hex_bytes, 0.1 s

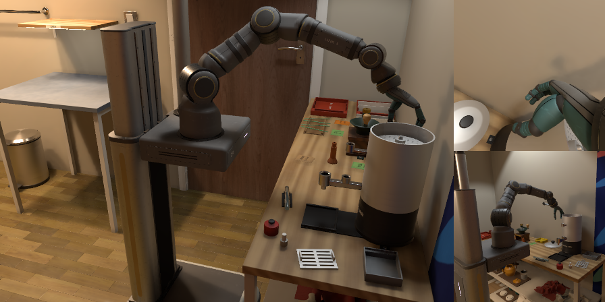R 488 404 1029, 0 100 -2, 85 0 -53, 48, tips 13 9 104, 20 69 105, 6 70 105. Base. Camera 661, 0 42 91, 100 1 0

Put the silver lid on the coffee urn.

8717D690E80880F800683800800800800800800800800800800800800
